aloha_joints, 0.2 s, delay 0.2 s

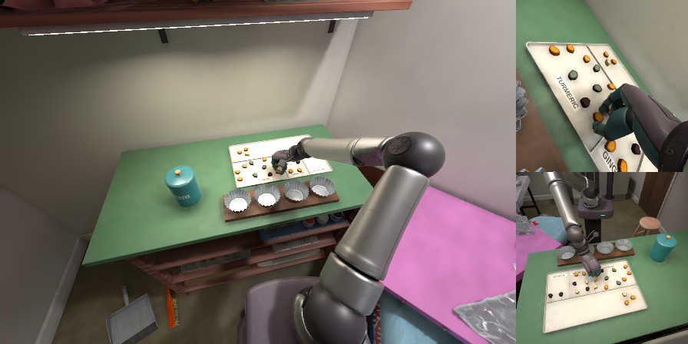R joints 37 55 46 90 -19 21 -37, 635 25 19, 0 0 -100, 78 62 1, 12, tips 15 28 124, 15 66 126, 6 43 74, -10 40 66, -21 39 60. Torso joints 647. Base. Camera 21 150 691, 67 -3 -74, -5 -100 0
[0.647, 0.954, 0.798, 1.567, -0.335, 0.366, -0.638, 0.13, 0.015, 0.028, 0.124, 0.015, 0.066, 0.126, 0.006, 0.043, 0.074, -0.010, 0.040, 0.066, -0.021, 0.039, 0.060, 0.647, 0.000, 0.000, 0.000]

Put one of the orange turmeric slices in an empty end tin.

[0.647, 0.956, 0.795, 1.568, -0.336, 0.366, -0.638, 0.00, 0.015, 0.030, 0.124, 0.016, 0.058, 0.125, 0.006, 0.044, 0.074, -0.010, 0.041, 0.066, -0.021, 0.039, 0.059, 0.647, 0.000, 0.000, 0.000]
